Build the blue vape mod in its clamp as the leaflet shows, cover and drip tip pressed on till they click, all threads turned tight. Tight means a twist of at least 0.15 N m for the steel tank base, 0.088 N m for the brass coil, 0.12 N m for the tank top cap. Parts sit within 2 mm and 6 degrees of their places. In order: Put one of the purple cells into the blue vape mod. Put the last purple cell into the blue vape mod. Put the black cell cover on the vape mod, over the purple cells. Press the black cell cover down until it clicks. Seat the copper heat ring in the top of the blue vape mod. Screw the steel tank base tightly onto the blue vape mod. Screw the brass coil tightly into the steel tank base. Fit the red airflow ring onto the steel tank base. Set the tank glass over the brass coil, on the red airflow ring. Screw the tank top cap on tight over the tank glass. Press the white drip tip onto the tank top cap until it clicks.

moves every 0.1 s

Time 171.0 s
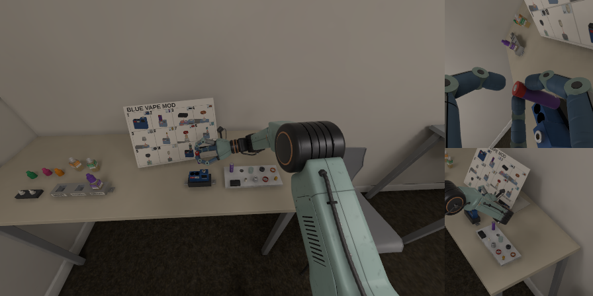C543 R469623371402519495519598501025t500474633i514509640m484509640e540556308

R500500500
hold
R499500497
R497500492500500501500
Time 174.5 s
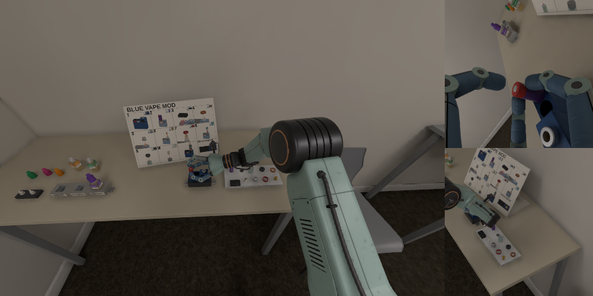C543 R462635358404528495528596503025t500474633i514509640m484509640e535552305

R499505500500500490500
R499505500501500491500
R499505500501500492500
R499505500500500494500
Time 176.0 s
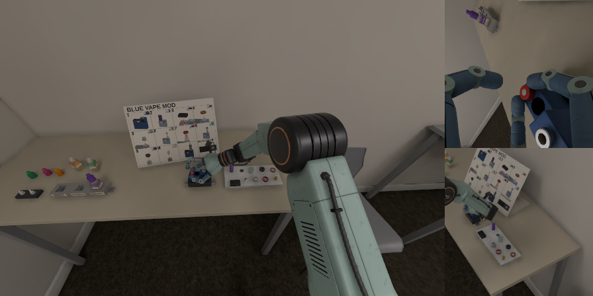C543 R462639358411545496545589504035t500470633i519511638m479511639e533548303

Rt500497500i511507493m493505494
Rt500503499i502501497m500501497
Ri497498499m502499498
Rm502499499
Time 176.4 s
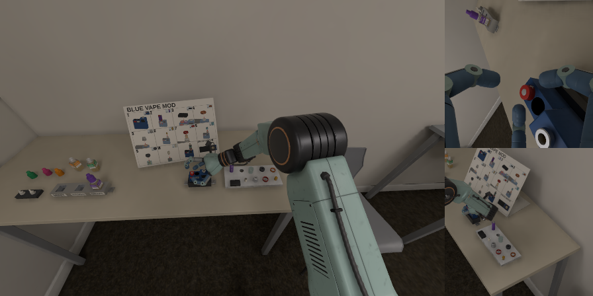C543 R462639358411545496545589504050t500468633i529517632m472516633e533548303

hold
Rt500501500m501499500
Ri499499500
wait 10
R500496500502500496500
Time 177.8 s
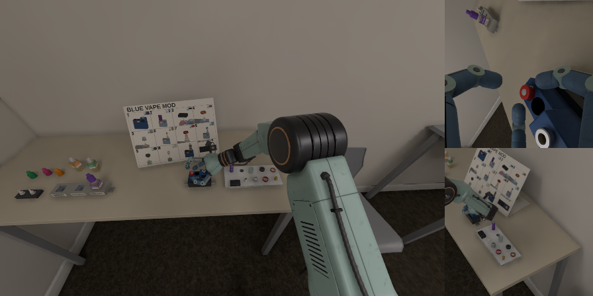C543 R462639358411545496545589504044t500470633i526515632m474515633e533548303

R500493500503499491500
R500492499504497485500
R500492499506496480500
R500492500506495478500
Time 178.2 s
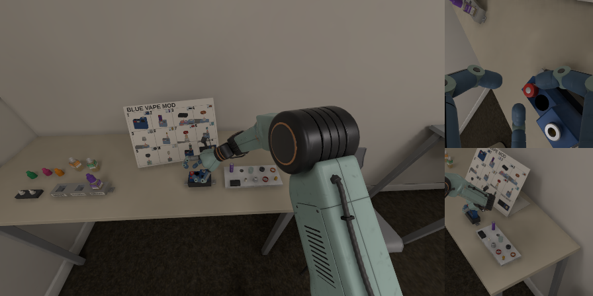C543 R462636358422563496562578512044t500470633i526515632m474515633e531541297

R501493500506494477500
R501494500506494477500
R500493500506494477500
R500494500505493476500
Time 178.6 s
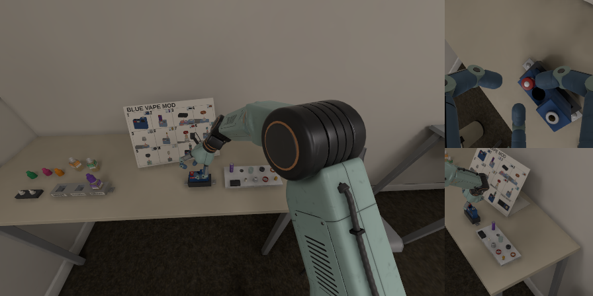C543 R463634358448585498583551524044t500470633i526515632m474515633e527536291

R501495500504492476500
R502496500504491477500
R502496500504490478500
R503495500503489479500
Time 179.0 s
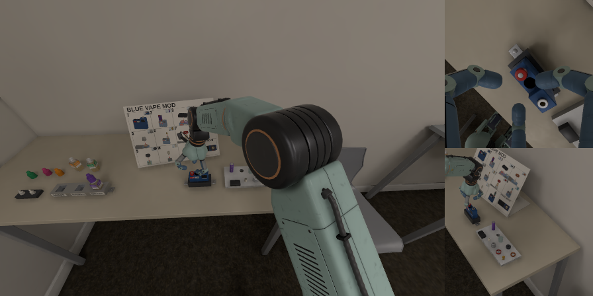C543 R464632358476597499590523536044t500470633i526515632m474515633e519538290

R505494500503486481500
R507494500502482487500
R510493500501478494500
R512494499500476498500
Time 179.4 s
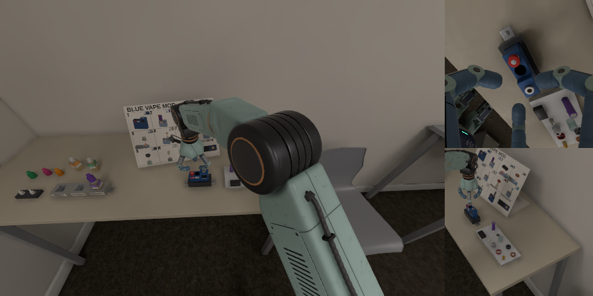C543 R468629358500600501579500561044t500470633i526515632m474515633e515540289

R512493499499476500500
R512493500499477500500
R513495500500480500500
R511499500500484500500
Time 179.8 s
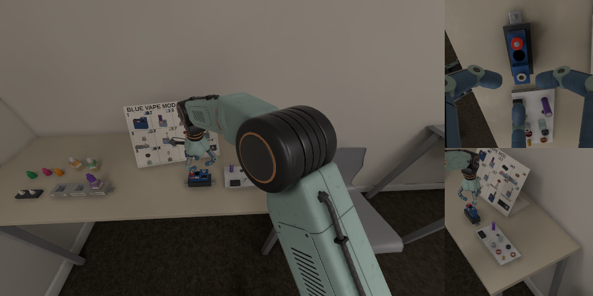C543 R474626358500600500553500585044t500470633i526515632m474515633e518537288

R508502500500489500500
R504502500500495500500
hold
hold
R500500500500500500500t500498502i502501503m499501502
